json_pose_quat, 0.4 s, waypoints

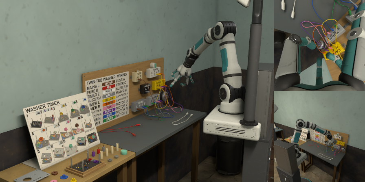R 507 -394 239, 46 -22 -86, 77 -38 51, 41, tips 0 -29 133, 113 -37 129, 17 22 132, -17 23 133, -111 -36 131. Base. Camera -256 1889 721, 42 -88 -22, -90 -43 0
{"arm": {"position": [0.507, -0.394, 0.239], "rotation": [0.223, 0.818, 0.511, 0.143], "gripper": 0.041, "thumb": [0.000, -0.029, 0.133], "index": [0.113, -0.037, 0.129], "middle": [0.017, 0.022, 0.132], "ring": [-0.017, 0.023, 0.133], "little": [-0.111, -0.036, 0.131]}, "base": [0.000, 0.000, 0.000]}

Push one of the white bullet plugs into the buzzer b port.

{"arm": {"position": [0.458, -0.393, 0.173], "rotation": [0.124, 0.923, 0.361, 0.048], "gripper": 0.040, "thumb": [0.000, -0.027, 0.133], "index": [0.113, -0.036, 0.129], "middle": [0.017, 0.023, 0.132], "ring": [-0.017, 0.022, 0.133], "little": [-0.113, -0.037, 0.129]}}
